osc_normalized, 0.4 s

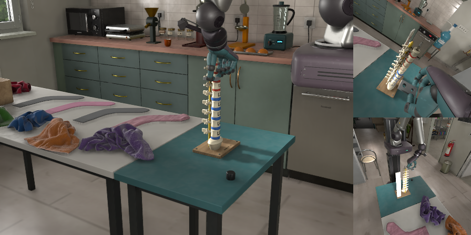R 402 13 277, 12 -1 -99, -8 -100 0, 10, tips 18 29 106, 18 63 108, 6 45 63, -10 42 56, -22 42 50. Base. Camera -64 1127 561, 45 -83 -32, -88 -47 -1

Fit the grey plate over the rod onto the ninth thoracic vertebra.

[0.101, -0.325, 0.411, 0.000, 0.000, 0.000, 1.00, 0.000, 0.000, 0.000, 0.000, 0.000, 0.000, 0.000, 0.000, 0.000, 0.000, 0.000, 0.000, 0.000, 0.000, 0.000, 0.000, 0.000, 0.000]
